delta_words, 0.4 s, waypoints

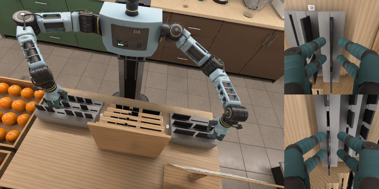R -368 755 444, 1 100 -1, 14 0 99, 19, tips 19 -18 131, 19 18 131, -19 18 131, -19 -18 131. L 448 778 317, 0 100 0, -14 0 -99, 19, tips 19 18 131, 19 -17 131, -19 -17 131, -19 18 131. Base. Camera 1754, 7 82 57, 100 -9 0

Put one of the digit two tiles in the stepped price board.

R left 81 down 33 away 1 tipleft 1 open 1t500500500i500500500m500500500r500500500 L right 0 tipaway 0 open 1t500500500i500500500m500499500r500500499 B500500500
